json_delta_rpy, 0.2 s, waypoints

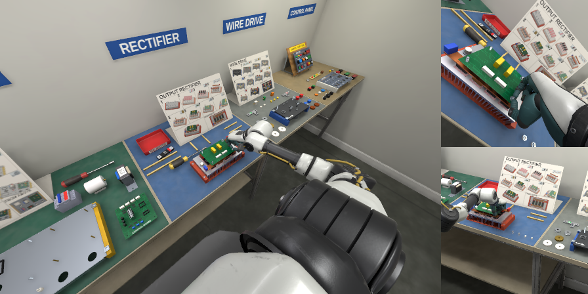R 427 -447 79, 8 0 -100, 98 16 8, 0, tips 17 36 106, 19 55 107, 7 44 66, -10 41 59, -22 40 54. Base. Head -39 48. Camera 52 -57 698, 52 -42 -75, -63 -77 0

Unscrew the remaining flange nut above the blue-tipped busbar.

{"arm": {"position": {"x": -0.8, "y": 2.1, "z": -1.3}, "rotation": {"roll": 0.8, "pitch": 0.0, "yaw": 16.5}, "thumb": {"thumb_x": 1.0, "thumb_y": 3.0, "thumb_z": -1.0}, "index": {"index_x": 0.9, "index_y": -4.3, "index_z": -1.7}, "middle": {"middle_x": 0.0, "middle_y": 0.0, "middle_z": 3.0}, "ring": {"ring_x": 0.0, "ring_y": 0.0, "ring_z": 2.0}, "little": {"little_x": 1.0, "little_y": 0.0, "little_z": 2.0}}, "base": {"forward": -0.1, "left": 0.1, "turn_left": 0.0}, "head": {"pan": 0.5, "tilt": 0.0}}
